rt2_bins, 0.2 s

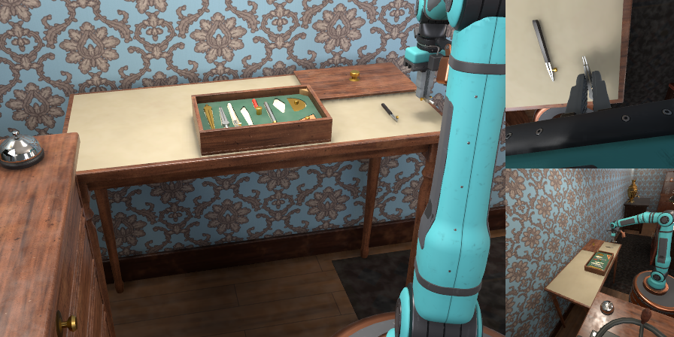R 539 -396 68, 0 0 -100, -21 -98 0, 9. Camera -411 651 688, 74 -42 -53, -50 -87 -2

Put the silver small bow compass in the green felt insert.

0 141 153 136 128 128 186 240
